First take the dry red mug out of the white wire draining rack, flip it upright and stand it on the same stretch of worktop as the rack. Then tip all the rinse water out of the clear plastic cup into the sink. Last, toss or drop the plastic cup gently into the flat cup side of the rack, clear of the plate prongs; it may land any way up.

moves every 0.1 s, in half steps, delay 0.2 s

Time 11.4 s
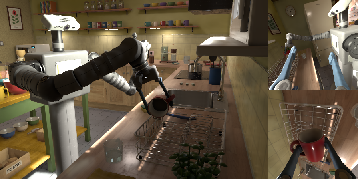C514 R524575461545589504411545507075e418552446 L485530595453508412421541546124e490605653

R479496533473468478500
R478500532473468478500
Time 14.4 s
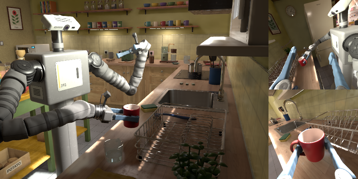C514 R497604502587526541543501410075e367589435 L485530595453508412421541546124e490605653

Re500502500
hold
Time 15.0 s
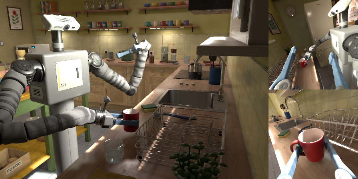C514 R497606503587526542543500410075e367590435 L485530595453508412421541546124e490605653

R500528500e494518510
R500526500e494518510
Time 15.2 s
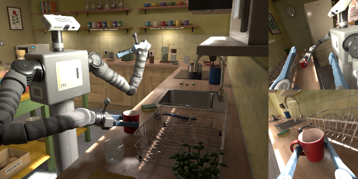C514 R497609503587526542543500410075e366592436 L485530595453508412421541546124e490605653

R499522498e494518510
R500514500e497512506
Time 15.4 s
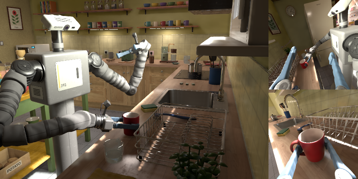C514 R497611503587526542543500410075e366593437 L485530595453508412421541546124e490605653

Re497506504
R500506500
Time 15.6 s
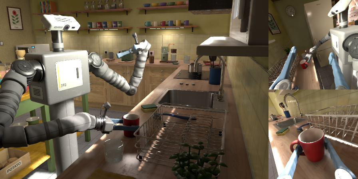C514 R497612503587525542543499410075e365595438 L485530595453508412421541546124e490605653

hold
hold
R500506500501500502510
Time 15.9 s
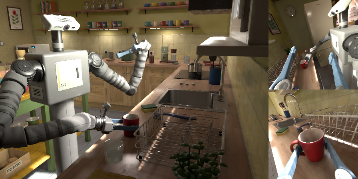C514 R497612503587526542543499410075e365595438 L485530595453508412421541546124e490605653

R500506500501500502507
hold
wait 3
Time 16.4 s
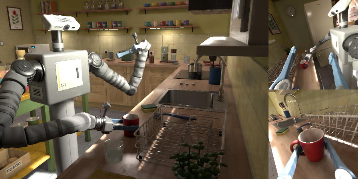C514 R497613503587526542543500410083e365595438 L485530595453508412421541546124e490605653

hold
hold
R487498493 L503506485503498501500
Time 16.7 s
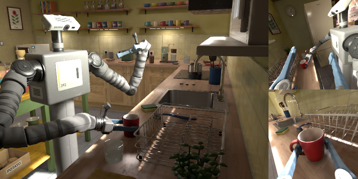C514 R497613503587526542543500410083e365595438 L485530595453508412421541546124e490605653

R473492487 L506512468504496500500
R460488480 L510522441510494502500
R452482477 L512528419512492501500
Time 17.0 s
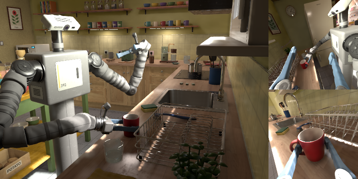C514 R496613502587526542543500410083e363594437 L485530593453508412421540546124e490605652

R443470473 L517536399515490503500
R437452470 L517540385517488502500e512500476
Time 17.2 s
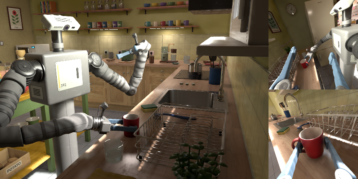C514 R491611500587526542543500410083e359592436 L486533586455512411419538546124e490605652

R442426471500502504500 L518544378520486503500e517498471
R451404476497504508500 L517546376519486502500e522494468
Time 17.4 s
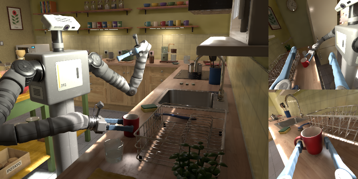C514 R487609498587526541543500410083e353587434 L487536578457515411418536545124e491605650

R464390478496508513500 L515548377520486503500e523490466
R468388474494512519500 L511548377520484503500e525488462
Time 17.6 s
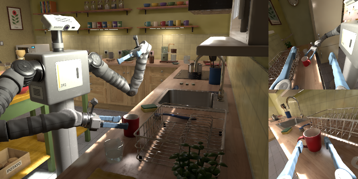C514 R481600495587528540542501409083e349580431 L490541565461521410416531544124e493604647

R464408453495514521500 L508550376521484502500e529486456
R453430427495514521500 L506552377521482502500e530484449
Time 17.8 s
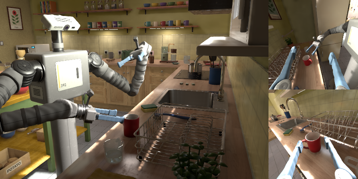C514 R478589492587533537538501408083e348573429 L491545554464526410414528542124e495603644

R445456407494514519500 L502552377521484502500e530484440
R440472396495512516500 L499554377521482502481e530482433
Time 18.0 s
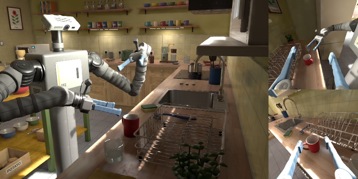C514 R474582487586540532534502406083e344566428 L491550543468532411412524540124e498602639

R440480392495512516500 L496554378523482501500e529480424
R439482390495512516500 L494556379524482503500e528478418
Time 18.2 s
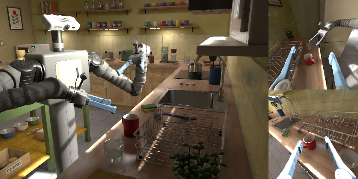C514 R469580478585545527530502405083e336559428 L491555532472538412410521537124e501600633

R440482392495512516500 L490556381524482503500e524478411
R438484393498510517500 L488558380524482503500e518476405
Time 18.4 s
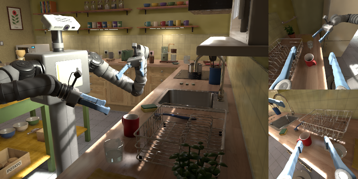C514 R464578470584548525527502404083e328554430 L491558524476543413408518535123e503599626

R437484391498510517500 L484560382526482502500e514476401
R437484391495512516500 L482560383526482502500e509474396
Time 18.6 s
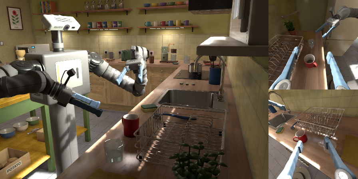C514 R458576458582554520523502403083e322551433 L490565510480550416406514530105e505597618

R440484392495512516500 L479562385526482502500e503472393
R440484393495512516500 L474562385526480502500e503462397
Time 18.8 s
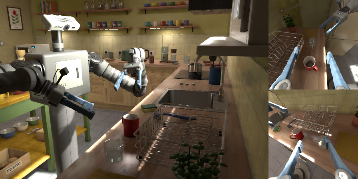C514 R452575448580558517519502402083e317548435 L488570500484557419404510526105e506594609

R444486401497510515500 L473562386526480502500e508442406
R451486413496510513500 L473562386526480502500e511422409
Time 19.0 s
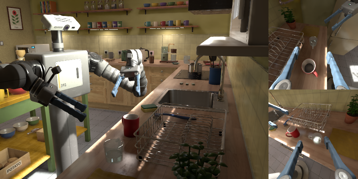C514 R446574438577562513516501401083e314546437 L486576490488563424403507522105e506592599

R461490433497508511500 L472564389527480504500e502420404
R473494451497506508500 L471564391527482504500e492420398
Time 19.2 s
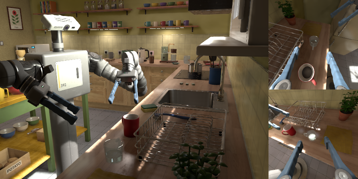C514 R443572432575565511514501401083e312545438 L484580482491568427402506518105e507585591

R484496474 L471558400524482503500e483424401
R494498488 L474550410521484502500e475436407
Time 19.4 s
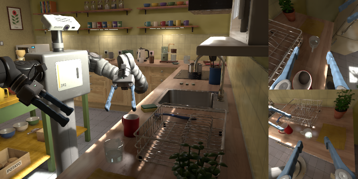C514 R439572425573568508511500401083e312545438 L481587469494575434401502511105e507578582

L479540430517486502500e469456423
R500500500 L487530448512490501500e475468443
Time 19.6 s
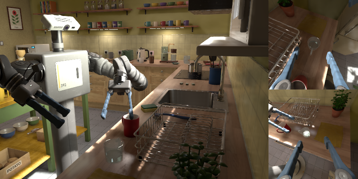C514 R438571424573568508510500401083e311545438 L479592461497580440400501507105e505572574

L492516472507494501500
L496506488
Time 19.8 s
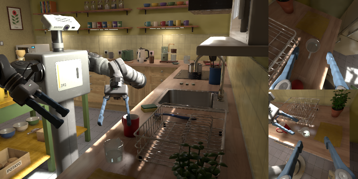C514 R438571424573568508510500401083e311545438 L477595456498582443400500503105e502569568

hold
hold
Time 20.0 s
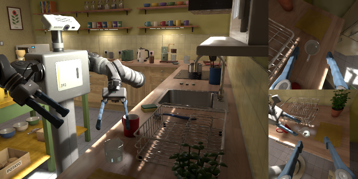C514 R438571424573568508510500401083e311545438 L477596454499583444400500502105e501568566

L502512495
L503524487
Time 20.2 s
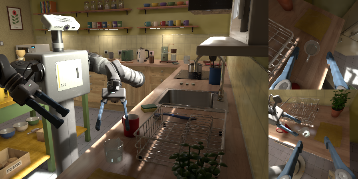C514 R438571424573568508510500401083e311545438 L477596454499583444400500502105e501568566

L504544478
L504556473
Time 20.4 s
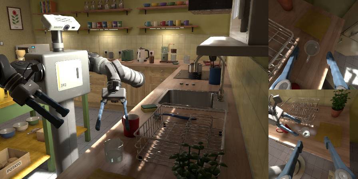C514 R438571424573568508510500401083e311545438 L477597454499583444400500502105e501569566

L502566470
L503568471e486520489
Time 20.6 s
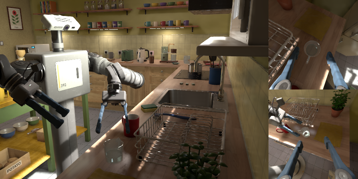C514 R438571424573568508510500401083e311545438 L477602451499583444400500502105e499571564

L501560475e488514490
L501550479
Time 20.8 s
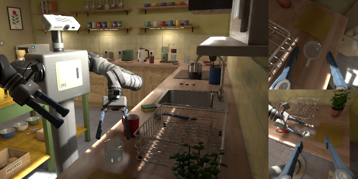C514 R438571424573568508510500401083e311545438 L478607449499583444400500502105e497573563

L499540485
L501530488500500500470
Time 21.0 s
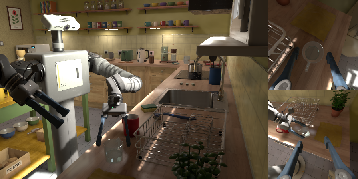C514 R438571424573568508510500401083e311545438 L478613447499583444400500502105e496574562

L500518491
L500510496
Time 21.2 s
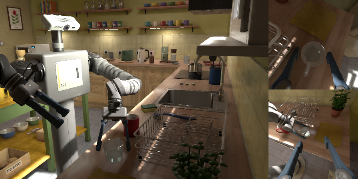C514 R438571424573568508510500401083e311545438 L478616445499583444400500502105e495576562

hold
hold
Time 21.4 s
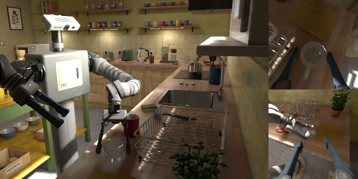C514 R438571424573568508510500401083e311545438 L478618445499583444400500502100e495576561

hold
L501488502
